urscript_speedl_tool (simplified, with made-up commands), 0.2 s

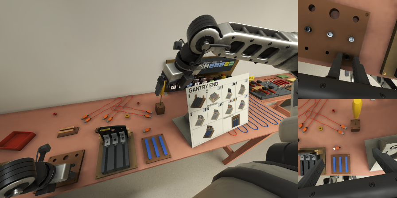R 88 228 334, -15 93 34, 91 0 40, 110. L -333 502 107, -5 98 20, 97 0 23, 24. Base. Camera 540, 0 64 77, 100 0 0

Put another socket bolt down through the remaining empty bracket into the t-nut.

right: speedl(in_tool([0.000, 0.000, 0.000, 0.00, 0.00, 0.00]), a=5)
right: rq_move(0)
left: speedl(in_tool([-0.001, -0.001, 0.035, 0.00, 0.00, 0.00]), a=5)
left: rq_move(199)
set_base([0.000, 0.000, 0.00])
